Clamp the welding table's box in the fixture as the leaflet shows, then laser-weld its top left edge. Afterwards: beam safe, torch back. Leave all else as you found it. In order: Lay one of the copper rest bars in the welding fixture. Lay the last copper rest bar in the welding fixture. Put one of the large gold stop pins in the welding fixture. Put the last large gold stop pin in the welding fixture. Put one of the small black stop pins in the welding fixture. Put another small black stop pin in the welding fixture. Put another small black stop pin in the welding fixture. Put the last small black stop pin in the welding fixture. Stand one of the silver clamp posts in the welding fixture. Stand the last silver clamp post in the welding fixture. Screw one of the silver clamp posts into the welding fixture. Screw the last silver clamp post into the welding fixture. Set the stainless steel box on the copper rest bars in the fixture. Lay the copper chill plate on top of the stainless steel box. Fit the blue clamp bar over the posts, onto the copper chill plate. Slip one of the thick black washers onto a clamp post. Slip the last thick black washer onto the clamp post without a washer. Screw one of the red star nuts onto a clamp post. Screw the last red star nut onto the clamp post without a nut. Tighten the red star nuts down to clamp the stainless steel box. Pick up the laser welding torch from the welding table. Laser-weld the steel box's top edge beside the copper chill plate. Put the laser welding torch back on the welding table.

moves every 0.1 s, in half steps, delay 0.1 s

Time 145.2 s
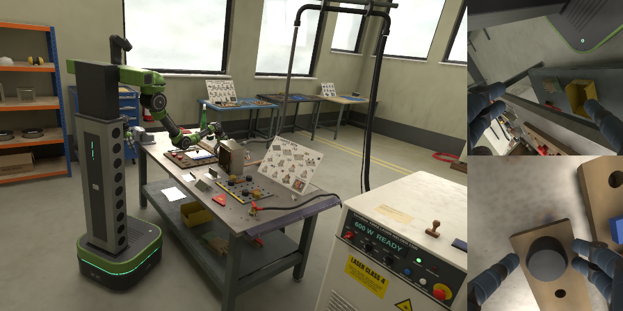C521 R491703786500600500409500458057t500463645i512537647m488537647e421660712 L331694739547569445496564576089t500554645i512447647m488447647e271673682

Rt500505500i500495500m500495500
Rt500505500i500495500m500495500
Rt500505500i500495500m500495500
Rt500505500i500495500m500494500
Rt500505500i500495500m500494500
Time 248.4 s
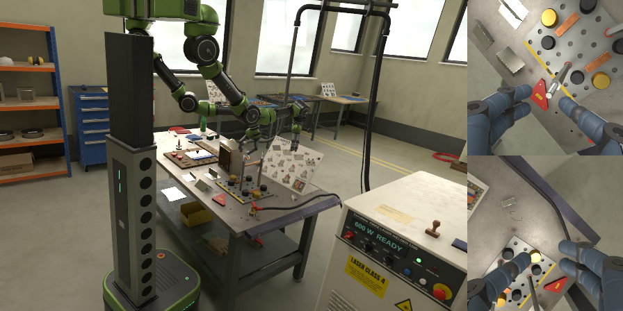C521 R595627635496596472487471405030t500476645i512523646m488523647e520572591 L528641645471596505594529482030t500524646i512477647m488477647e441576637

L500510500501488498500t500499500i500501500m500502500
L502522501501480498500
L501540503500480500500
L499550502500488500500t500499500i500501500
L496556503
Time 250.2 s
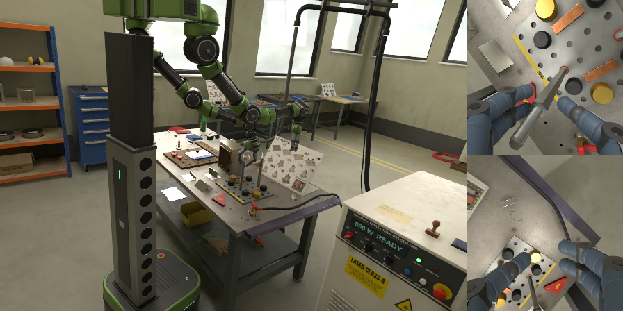C521 R595627634496596471487471405030t500476645i512523646m488523647e520572591 L529660645471596503595529491027t500523646i512478647m488479647e447570637

hold
hold
hold
Lt500495500i500505500m500505500
L496498500500502500500
Lt500494500i500505500m500506500
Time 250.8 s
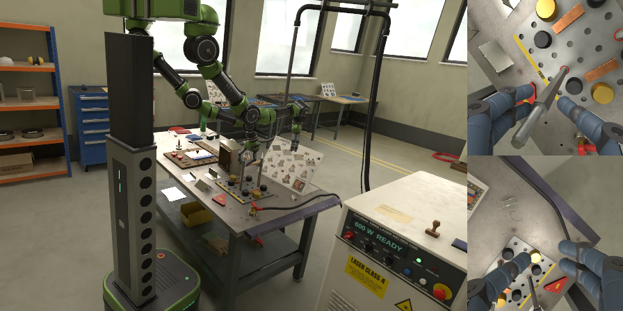C521 R595627634496596471487471405030t500476645i512523646m488523647e520572591 L529660645471596503595529491022t500520646i512481647m488481647e447570637

L496498500500504500500t500494500i500506500m500506500
Lt500494500i500505500m500506500
L496496500500504500500t500497500i500506500m500506500
L496496498500510500500t500493497i500505498m500506498
L496498498501522498500t500481490i500514493m500515493
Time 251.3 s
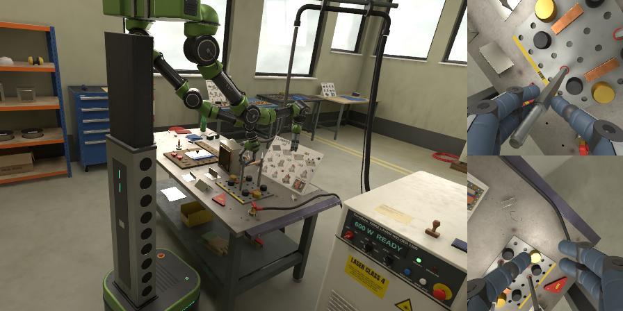C521 R595627634496596471487471405030t500476645i512523646m488523647e520572591 L529660645471596504595529489012t500515646i512486647m488486648e447570637

L494498494500560500500t500470483i500522489m500523488
L494496494500598500500t500469480i500524487m500525486
L492496493500628500500t500471482i500521489m500526486
L492494493498640499500t500472483i500522489
L489496496500644500500m500524488
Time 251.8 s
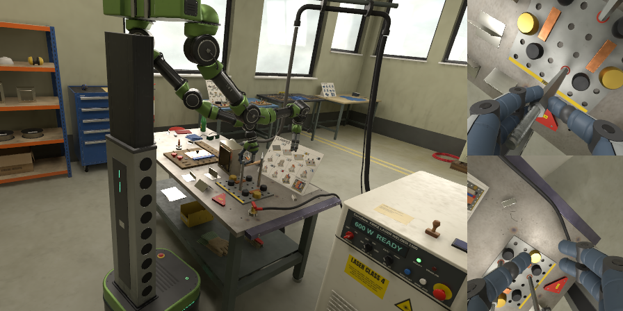C521 R596627634496596471487471405030t500476645i512523646m488523647e520572591 L529660644477595519574530439004t500511643i512490645m488489646e447571637

L487494500500644500500
L486494501500644500500
L487496502499642502500
L488496505499642502500
L489496508501642503500
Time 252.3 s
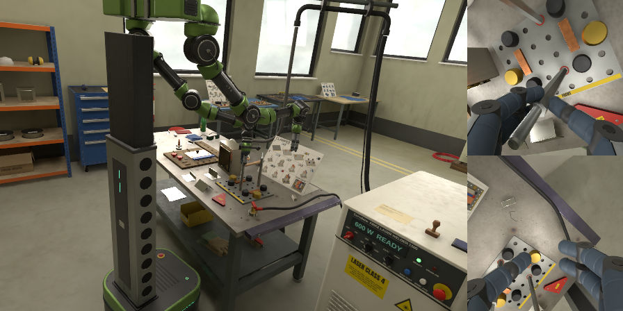C521 R595627634496596471487471405030t500476645i512523646m488523647e520572591 L528660644505596529485530406004t500511643i512491645m488489646e446572637

L491494509502644501500
L492494510502644501500
L494496511502642501500
L496496511502642501500
L498494512503642499500
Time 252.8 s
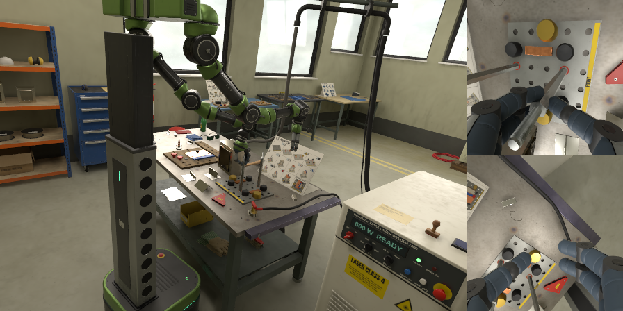C521 R595627635496596471487471405030t500476645i512523646m488523647e520572591 L527660644528596510411530465004t500511644i512491645m488489646e446572637

L500494512503644499500
R498498499 L501496510503644499500
L504494509503644499500
L505494507503644499500
L506494506503644499500
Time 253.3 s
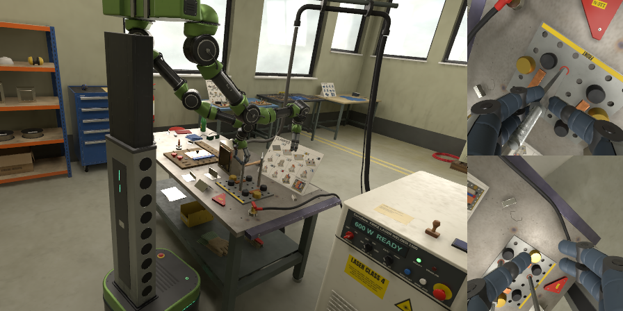C521 R595627635496596471487471405030t500476645i512523646m488523647e520572591 L527660646523595481425530559004t500511643i512491645m488489646e446571638

L507496504504644497500
L508496502504644497500
L507496499502644496500
L506496497501644498500
L505496496501642498500
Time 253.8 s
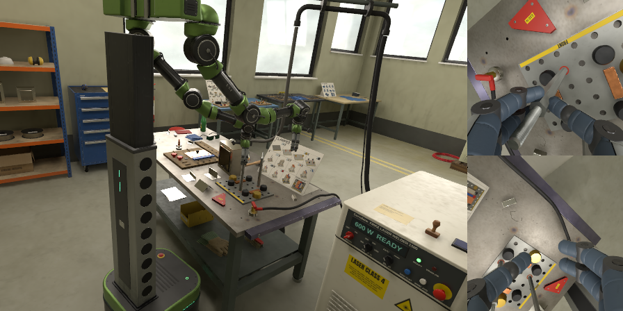C521 R596627635496596471487471405030t500476645i512523646m488523647e520572591 L528660646495595471513530595004t500511644i512491645m488489646e447570638

L504496493501642498500
L502496492499644497500
L502496492499636497500
L498496495500598496500
L497494496
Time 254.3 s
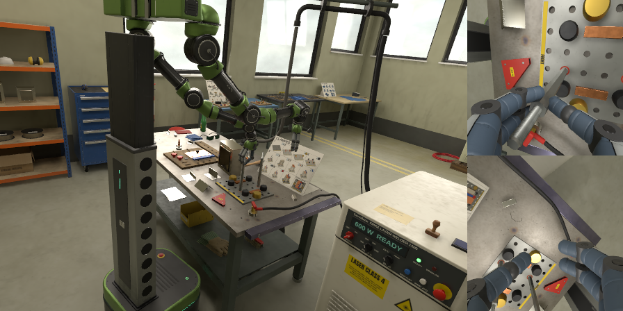C521 R596627634496596471487471405030t500476645i512523646m488523647e520572590 L529660646472595488587530539004t500511644i512491645m488489646e448570637

L496494498499518497500
hold
L496496500
hold
Lt500485493i500511495m500513494
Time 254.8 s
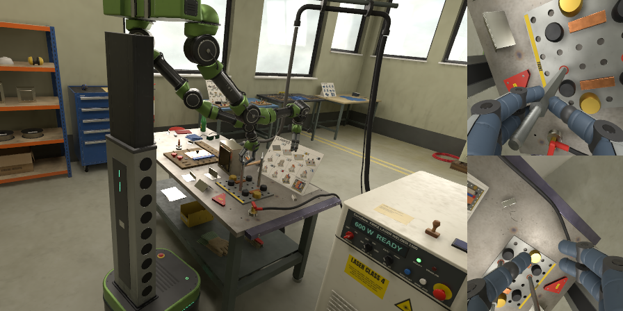C521 R596627634496596471487471405030t500476645i512523646m488523647e520572591 L529660645472596492592529526004t500511643i512491645m488489646e447570637

L496494500500498500500t500501500i500501500m500501500
L496496500500496500500t500501500i500499500m500499500
L496496500t500502500i500498500m500497500
L496496500500492500500t500502500i500496500m500497500
L496496500500486500500t500507500i500491500m500492499
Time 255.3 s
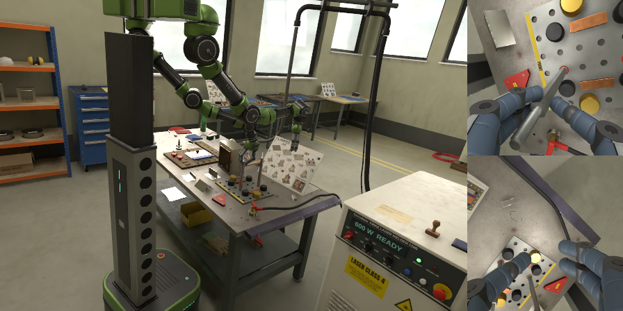C521 R595627635496596471487471405030t500476645i512523646m488523647e520572591 L529660646472596491591529528011t500515644i512488646m488485647e447570637

L495496502500460500500t500509501i500489501m500492500
L492498502500420500500t500506501i500490501m500494500
L491498504500384500500i500496501m500498500
L490498506501364498500i500499500
L491496504501358498500i500501500m500501500
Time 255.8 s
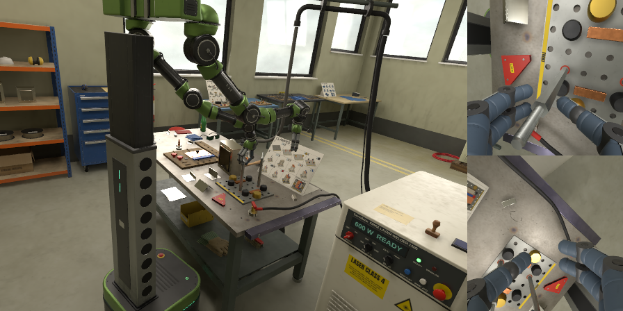C521 R596627634496596471487471405030t500476645i512523646m488523647e520572591 L528660646481595477561530573027t500522645i512478647m488478647e447570638

L489498503501358498500
L490496501500358500500i500501500
L488498500500358500500
L489496499500356500500
L490498497500356500500
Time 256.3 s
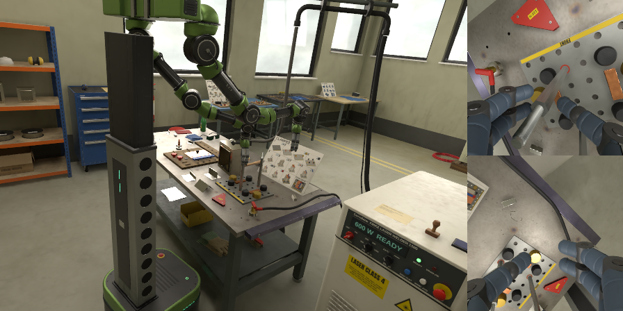C521 R596627634496596471487471405030t500476645i512523646m488523647e520572591 L527660646511595472468530590026t500522645i512479647m488479647e445572637

L491496495499356502500
L491498495499358502500
L492498493499358502500
L494498494499358502500
L495496493500356500500
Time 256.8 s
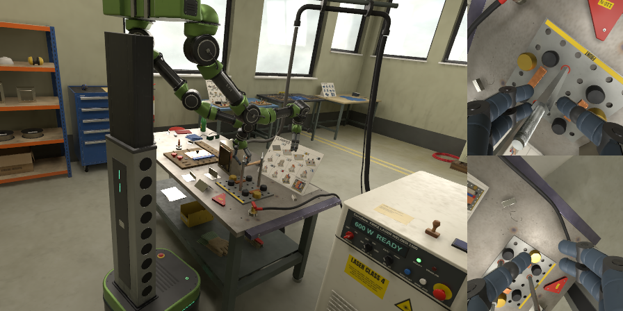C521 R596627634496596471487471405030t500476645i512523646m488523647e520572591 L527660645530595495406530518026t500522645i512479647m488479647e446572637

L497496494500356500500
L497496494500356500500
L498498495498358499500
L500498496498358499500
L500498496498358499500
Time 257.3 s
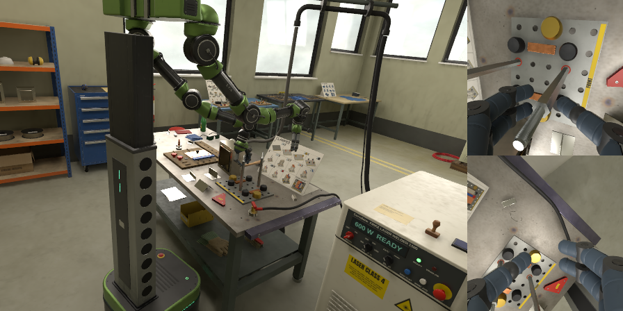C521 R596627634496596471487471405030t500476645i512523646m488523647e520572591 L528660644520595523437530428026t500522645i512479647m488479647e446571637

L502496496498356499500
L501498498498356499500
L503498499498356499500
L502498501498356499500
L503498504499358497500
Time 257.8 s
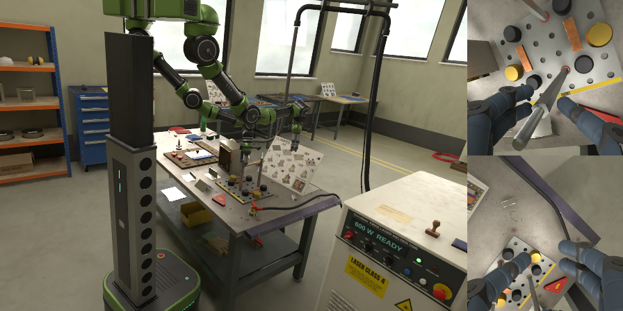C521 R596627634496596471487471405030t500476645i512523646m488523647e520572591 L528660644490595528531530410026t500522645i512479647m488479647e448570637

L503496504499358497500
L502498505499358497500
L500498504499356497500
L500498504499382497500
L499496502501426498500
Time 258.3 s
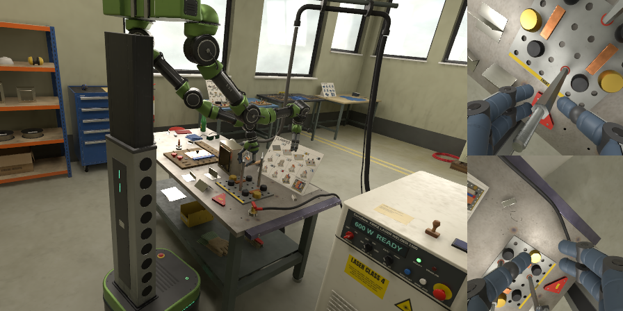C521 R596627634496596471487471405030t500476645i512523646m488523647e520572591 L529660645471596506593529478026t500522645i512479647m488479647e448570637

L498496499501468498500
hold
hold
hold
L494498499500502500500t500497500i500504500m500504500
Lt500496500i500505500m500505500
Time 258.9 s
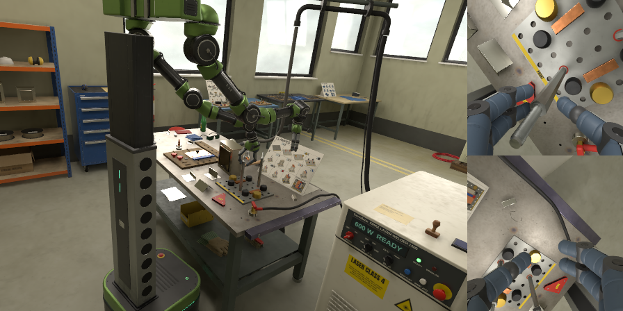C521 R596627634496596471487471405030t500476645i512523646m488523647e520572591 L529660645471596503595529492026t500522645i512479647m488479647e447570637

L494498499500502500500i500505500m500505500
L496498500500504500500t500496500i500505500m500505500
Lt500496500i500505500m500505500
L496498500500504500500t500496501i500505500m500501500
L496496500500510500500t500496501i500505500
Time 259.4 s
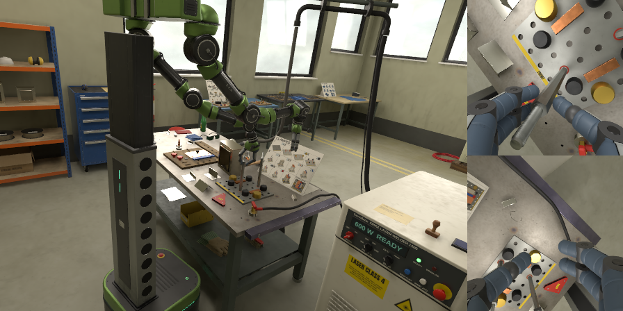C521 R596627634496596471487471405030t500476645i512523646m488523647e520572591 L529660645471596503595529490013t500516645i512486647m488485647e447570637

L496496500500522500500t500498500i500505500
L495498497500560500500t500494497i500505498m500507498
L493498496500598500500t500482490i500514493m500517493
L490498492500628500500t500477487i500517491m500521491
L490496492500640500500t500476488i500517492m500520491
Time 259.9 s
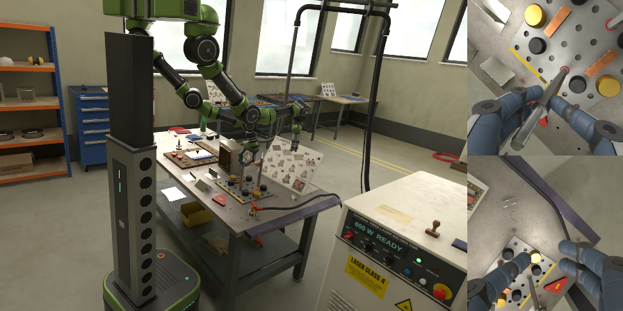C521 R596627634496596471487471405030t500476645i512523646m488523647e520572591 L529660645474595514585530456008t500513645i512491646m488487647e447570637

L489496494500644500500t500474486i500518491m500522490
L487496495500644500500t500472484i500520490m500524488
L488496498499644502500t500471482i500521489m500526487
L487496499499644502500
L487496502499644502500t500471483
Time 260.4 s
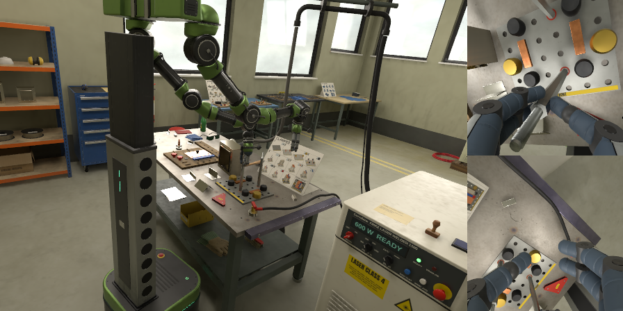C521 R596627634496596471487471405030t500476645i512523646m488523647e520572591 L528661644499595530505530405006t500512644i512492645m488487646e446571637

L486496504499642502500
L487494507501642503500
L488494509502642501500
L490496510502644501500
L493496512502642501500
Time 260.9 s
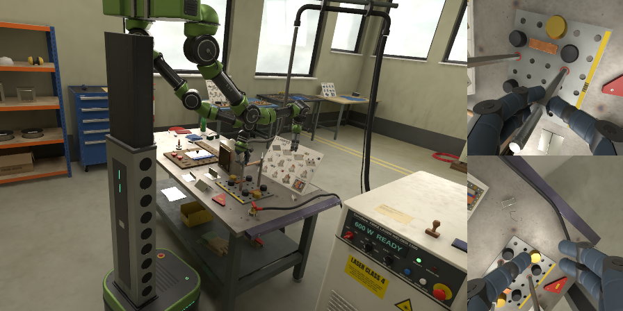C521 R596627634496596471487471405030t500476645i512523646m488523647e520572591 L527661644525595516420530447006t500512644i512492645m488487646e445572637

L495494513504642502500
L498494512504642502500
L500494512504644500500
L502496513503644499500
L503496511503644499500
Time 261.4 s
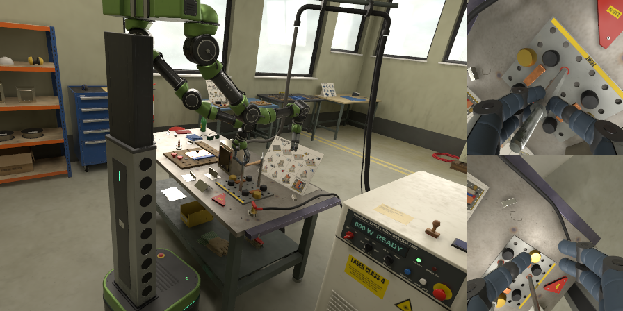C521 R595627634496596471487471405030t500476645i512523646m488523647e520572591 L527661645526596486414530542006t500512644i512492645m488487646e446571637

L506494510503644499500
L508494507503644499500
L509494505504644497500
L508496502502642496500
L507496499502642496500
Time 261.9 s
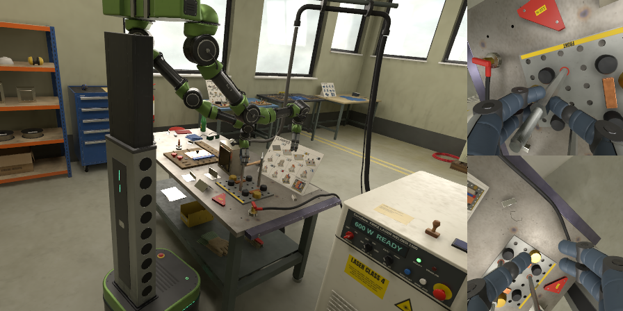C521 R596627635496596471487471405030t500476645i512523646m488523647e520572591 L527661646501595470493530595006t500512644i512492645m488487646e447570637

L508496498501642498500
L506496497501644498500
L506496494501644498500
L504496493499636497500
L503494495499596497500
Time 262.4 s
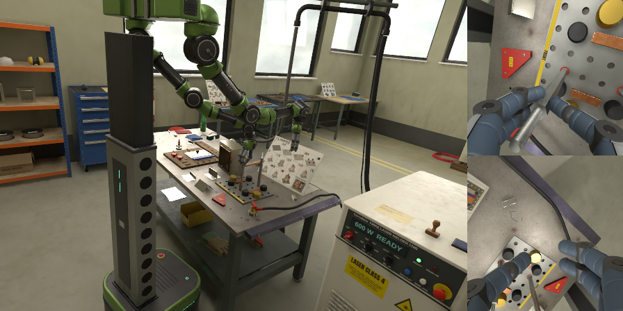C521 R596627635496596471487471405030t500476645i512523646m488523647e520572591 L528661646475595484578530554006t500512644i512492645m488487646e448569637

L500494496499552497500
hold
hold
hold
Lt500472484m500527486
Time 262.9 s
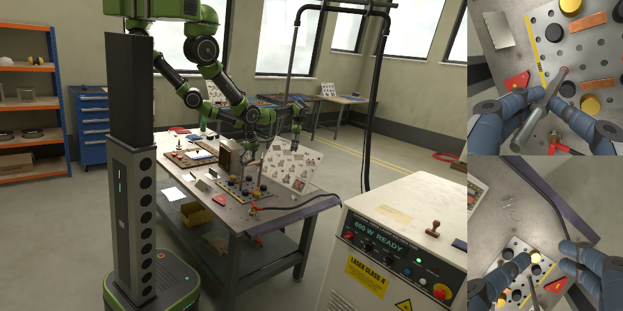C521 R596627635496596471487471405030t500476645i512523646m488523647e520572591 L529661646472596492592529526007t500513644i512491646m488486647e448570637

Lt500485493i500511495m500514494
Lt500501500i500501500m500501500
L496496498500496500500t500501500i500499500m500499500
L496496498t500502500i500498500m500498500
L496496498500492500500t500503499i500497499m500497499
L496496500500486500500t500507500i500491499m500495499
L495496502500458500500t500507501i500490500m500495500
L491498504500418500500t500504501i500490500m500497500
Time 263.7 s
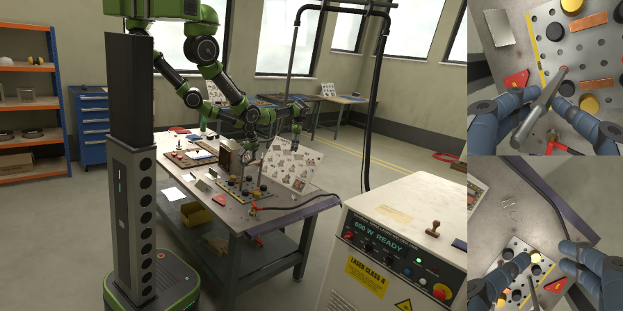C521 R596627634496596471487471405030t500476645i512523646m488523647e520572591 L529661645472596491591529531019t500519644i512484646m488481646e448570637

L490498506500382500500t500502501i500496501
L490498506500364500500i500500501
L490498506501358498500
L489498503501358498500
L488498500501356498500
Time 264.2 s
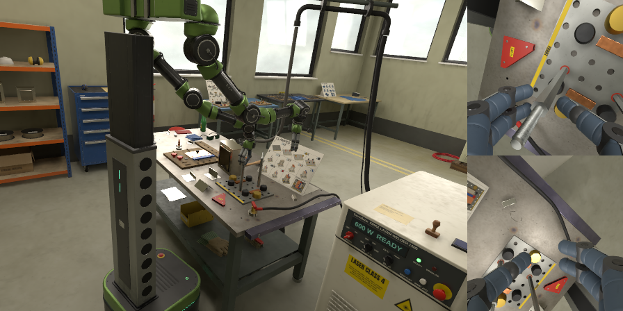C521 R596627634496596471487471405030t500476645i512523646m488523647e520572591 L528661646489596472536530588026t500522645i512478647m488479646e447571637

L489496499500356500500
L489496499500356500500
L490496497499358502500
L490498497499358502500
L491498495499358502500
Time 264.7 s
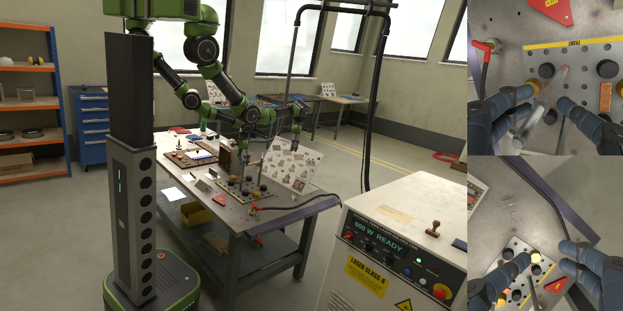C521 R596627634496596471487471405030t500476645i512523646m488523647e520572591 L527661646519595477442530576026t500522645i512479647m488479646e446571637

L491496495500356500500
L492496493500356500500
L495496493500358500500
L497498494499358502500
L498498495497358501500
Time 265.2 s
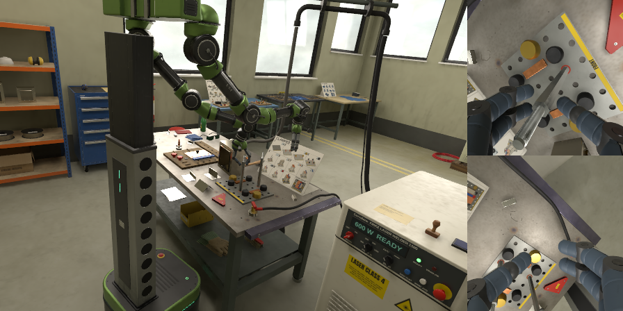C521 R596627634496596471487471405030t500476645i512523646m488523647e520572591 L527661645530595504405530488026t500522645i512479647m488479646e446571637

L498498495498356499500
L498498495498356499500
L500498496498356499500
L502498496498356499500
L501498498498358499500
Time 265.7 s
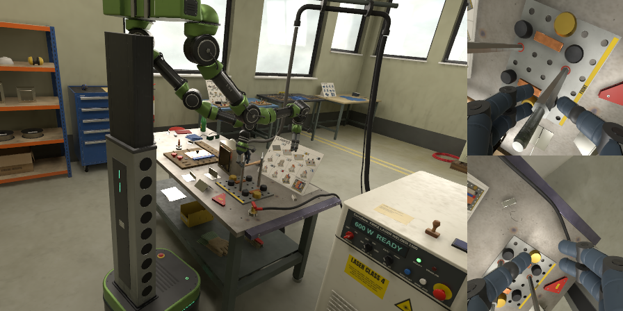C521 R596627634496596471487471405030t500476645i512523646m488523647e520572591 L528661644512595528463530412026t500522645i512479647m488479646e447570637

L502498501498358499500
L502496501498358499500
L504496502499356497500
L503496504499356497500
L502498505501356498500
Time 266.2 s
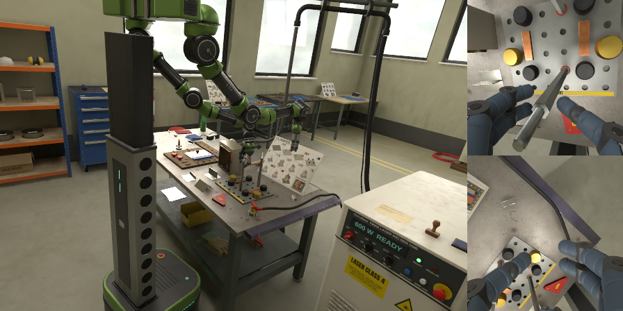C521 R596627634496596471487471405030t500476645i512523646m488523647e520572591 L528661645482595524557530423026t500522645i512479647m488479646e448570637

L500498504501358498500
L499498502499382497500
L500498500499426497500
hold
L496496500
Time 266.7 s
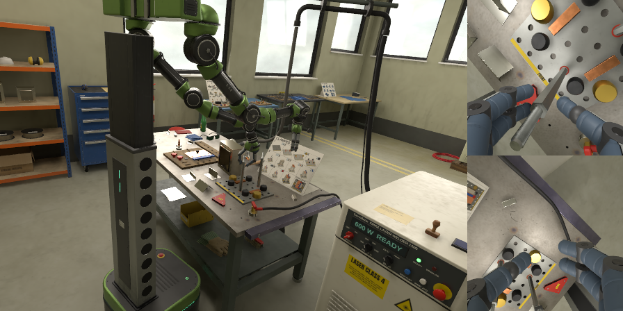C521 R596627634496596471487471405030t500476645i512523646m488523647e520572591 L529661645471596503595529490026t500522645i512479647m488479646e448569637

hold
hold
hold
L496498500500502500500t500497500i500505499m500504500
Lt500496500i500506499
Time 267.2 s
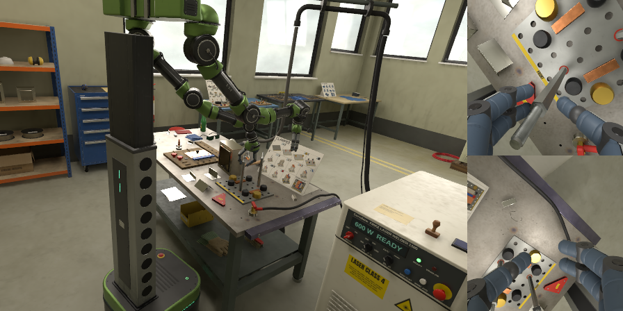C521 R596627634496596471487471405030t500476645i512523646m488523647e520572591 L529661645471596503595529492025t500521645i512480647m488480646e448570637

L496498500500504500500t500496500i500505500m500504500
Lt500496500i500504500m500504500
Lt500496500i500504500m500504500
L496496500500504500500t500496500i500505500m500504500
L496496500500510500500t500496500i500505500m500505500
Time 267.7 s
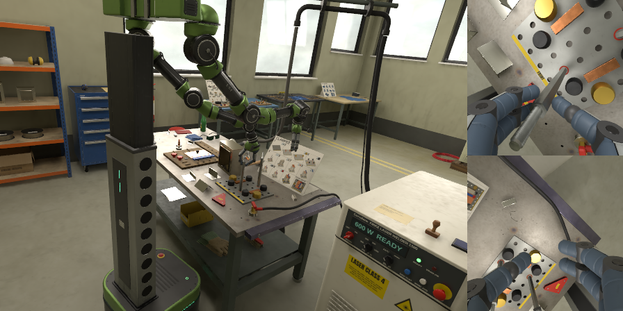C521 R596627634496596471487471405030t500476645i512523646m488523647e520572591 L529661645471596503595529490013t500516645i512486647m488485647e448569637

L495496497501524498500t500495498i500504498m500504498
L493498496500560500500t500483492i500513494m500513494
L492498493500598500500t500472484i500521489m500522489
L492498493500628500500t500471482i500521489m500523488
L489496494500640500500t500471483m500523489
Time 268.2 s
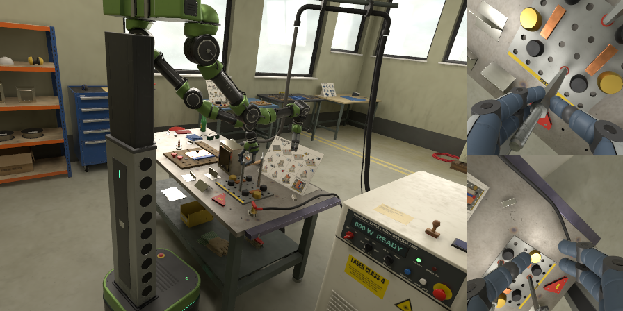C521 R596627634496596471487471405030t500476645i512523646m488523647e520572591 L529661645475595517580530448005t500512644i512492644m488488645e448570637

L489496496500644500500i500518491m500523488
L488496498500644500500t500473484m500524488
L487496499499644502500
L487496502499644502500
L486496504499644502500
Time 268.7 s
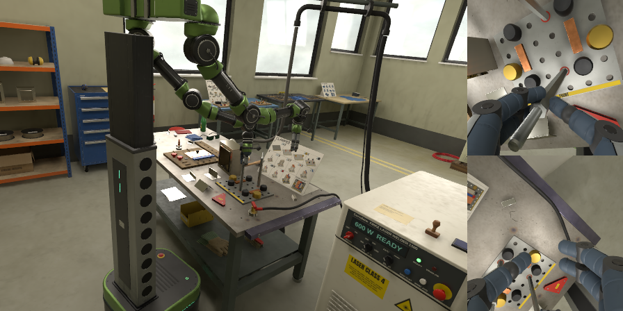C521 R595627634496596471487471405030t500476645i512523646m488523647e520572591 L528661644502595530495530405004t500512643i512492644m488488645e447571637

L488496505499644502500
L489496508501642503500
L491496509502642501500
L492496511502642501500
L493496512502644501500
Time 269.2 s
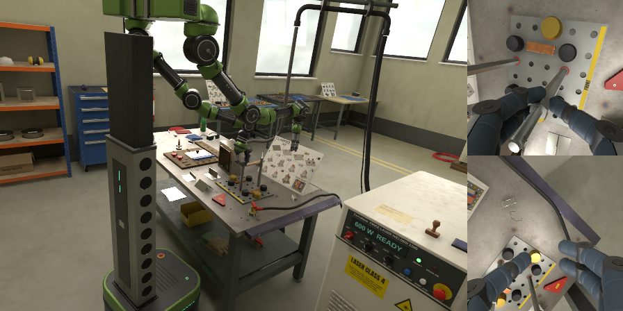C521 R595627634496596472487471405030t500476645i512523646m488523647e520572591 L527661644527595513416530456004t500512643i512492644m488489645e446571637

L496496511502644501500
L498496512502644501500
L500496512503644499500
L503496511503644499500
L504496509503644499500
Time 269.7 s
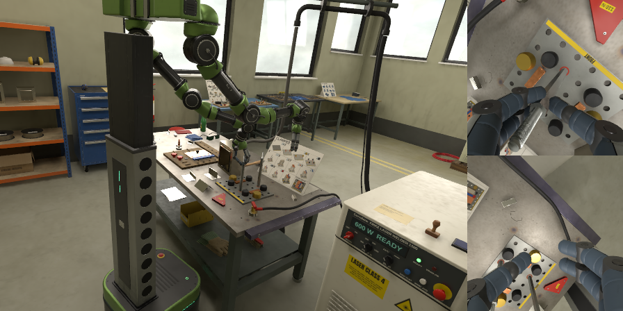C521 R595627635496596471487471405030t500476645i512523646m488523647e520572591 L527661645525595483419530550004t500512643i512492644m488488645e446571638

L505496507503644499500
L506496506503644499500
L507496504504644497500
L508496502502644496500
L507496499502644496500
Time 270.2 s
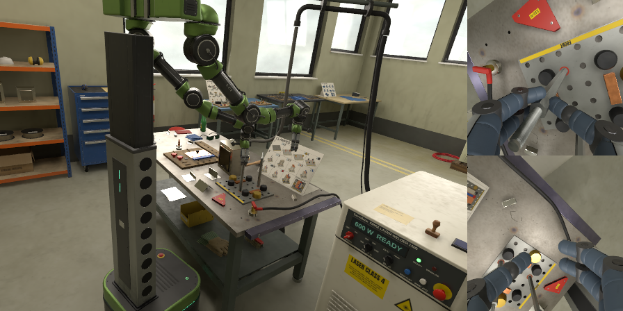C521 R596627635496596471487471405030t500476645i512523646m488523647e520572591 L527661646498595470503530595004t500512643i512492644m488488645e448570638

L506496497501642498500
L505496496501642498500
L504496493501642498500
L502496492501636498500
L501496494499598497500
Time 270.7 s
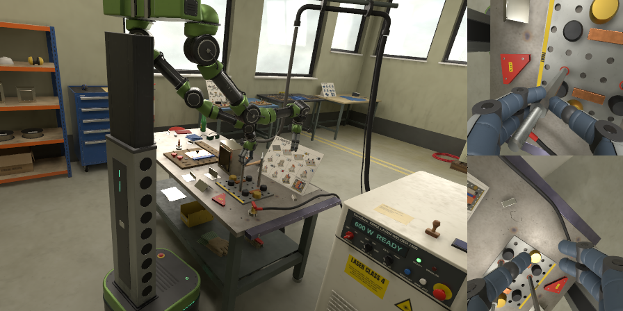C521 R596627635496596471487471405030t500476645i512523646m488523647e520572591 L529661646474595486583530547004t500512643i512492644m488488645e448569637

L499496497499552497500
hold
hold
hold
Lt500479489i500513494m500519491
L496494498500498500500t500493497i500505498m500507497
